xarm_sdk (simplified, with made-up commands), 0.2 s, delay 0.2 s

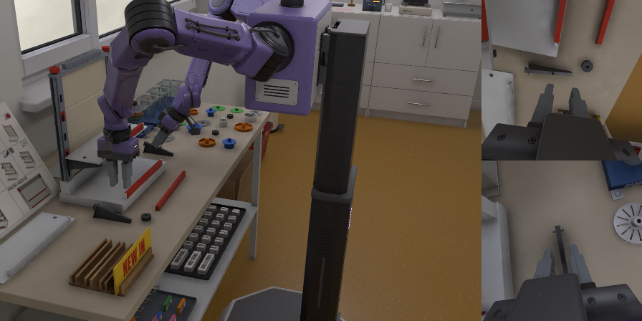R 510 -148 808, 55 0 -84, -1 -100 0, 27. L 420 300 881, 0 0 -100, -100 0 0, 27. Base. Camera -199 1437 1521, 23 -88 -41, -96 -26 3
right.set_servo_cartesian([509.5, -147.8, 808.0, -179.9, -33.3, -0.7])
right.set_gripper_position(243)
left.set_servo_cartesian([420.5, 300.5, 880.6, -179.8, 0.1, -89.9])
left.set_gripper_position(247)
base.move(0.0, 0.0, 0.0)

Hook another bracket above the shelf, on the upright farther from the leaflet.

right.set_servo_cartesian([529.5, -147.1, 777.5, -179.7, -33.3, -0.6])
left.set_servo_cartesian([420.7, 300.6, 880.4, -179.9, 0.1, -89.9])
